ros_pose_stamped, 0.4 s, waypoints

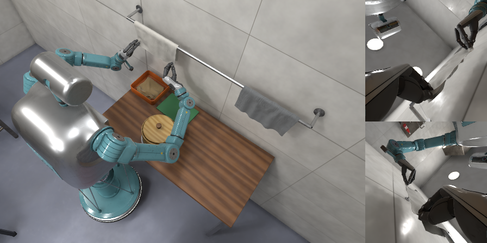R 586 -98 370, 78 54 31, -62 68 40, 0, tips 15 39 125, 22 47 125, 4 47 126. L 581 136 381, 79 -30 53, 61 40 -68, 0, tips 13 -41 124, 22 -48 125, 4 -46 125. Base. Camera -130 -669 1372, 42 27 -87, 62 -78 6
right_pose: {position: {x: 0.5859, y: -0.0982, z: 0.3705}, orientation: {x: -0.050, y: 0.587, z: 0.399, w: 0.703}}
right_gripper: {position: 0.0000}
right_thumb: {thumb_x: 0.0153, thumb_y: 0.0392, thumb_z: 0.1250}
right_index: {index_x: 0.0223, index_y: 0.0470, index_z: 0.1246}
right_middle: {middle_x: 0.0038, middle_y: 0.0472, middle_z: 0.1257}
left_pose: {position: {x: 0.5813, y: 0.1362, z: 0.3805}, orientation: {x: -0.138, y: 0.463, z: -0.530, w: 0.697}}
left_gripper: {position: 0.0000}
left_thumb: {thumb_x: 0.0132, thumb_y: -0.0405, thumb_z: 0.1245}
left_index: {index_x: 0.0217, index_y: -0.0484, index_z: 0.1251}
left_middle: {middle_x: 0.0037, middle_y: -0.0460, middle_z: 0.1249}
base: {forward: 0.0000, left: 0.0000, turn_left: 0.000}

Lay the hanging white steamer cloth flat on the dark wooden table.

right_pose: {position: {x: 0.5809, y: -0.0979, z: 0.3725}, orientation: {x: -0.050, y: 0.587, z: 0.400, w: 0.702}}
right_gripper: {position: 0.0001}
right_thumb: {thumb_x: 0.0174, thumb_y: 0.0617, thumb_z: 0.1164}
right_index: {index_x: 0.0190, index_y: 0.0338, index_z: 0.1188}
right_middle: {middle_x: 0.0050, middle_y: 0.0403, middle_z: 0.1214}
left_pose: {position: {x: 0.5768, y: 0.1357, z: 0.3825}, orientation: {x: -0.138, y: 0.463, z: -0.530, w: 0.697}}
left_gripper: {position: 0.0006}
left_thumb: {thumb_x: 0.0177, thumb_y: -0.0611, thumb_z: 0.1161}
left_index: {index_x: 0.0193, index_y: -0.0345, index_z: 0.1186}
left_middle: {middle_x: 0.0048, middle_y: -0.0401, middle_z: 0.1222}
base: {forward: 0.0000, left: -0.0001, turn_left: 0.000}
